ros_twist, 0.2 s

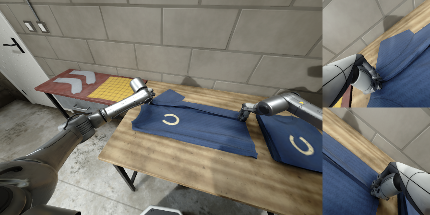R 690 -424 19, 0 0 -100, 99 -13 0, 0, tips 17 40 135, 25 53 135, 9 57 137, -11 51 132. L 770 175 18, 0 0 -100, -99 13 0, 0, tips 16 -38 135, 25 -53 135, 6 -54 136, -11 -51 131. Base. Head 7 44. Camera 135 10 584, 72 9 -69, 13 -99 0

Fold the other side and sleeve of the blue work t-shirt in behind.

right_twist: {linear: {x: 0.002, y: -0.002, z: 0.025}, angular: {x: 0.00, y: 0.00, z: 0.00}}
right_gripper: {position: 0.000}
right_thumb: {thumb_x: 0.000, thumb_y: 0.000, thumb_z: 0.000}
right_index: {index_x: 0.000, index_y: 0.000, index_z: 0.000}
right_middle: {middle_x: 0.000, middle_y: 0.000, middle_z: 0.000}
right_ring: {ring_x: 0.000, ring_y: 0.000, ring_z: 0.000}
left_twist: {linear: {x: -0.004, y: 0.003, z: 0.030}, angular: {x: 0.00, y: 0.00, z: 0.00}}
left_gripper: {position: 0.000}
left_thumb: {thumb_x: 0.000, thumb_y: 0.000, thumb_z: 0.000}
left_index: {index_x: 0.000, index_y: 0.000, index_z: 0.000}
left_middle: {middle_x: 0.000, middle_y: 0.000, middle_z: 0.000}
left_ring: {ring_x: 0.000, ring_y: 0.000, ring_z: 0.000}
cmd_vel: {linear: {x: 0.000, y: 0.000}, angular: {z: 0.00}}
head: {pan: 0.00, tilt: 0.00}
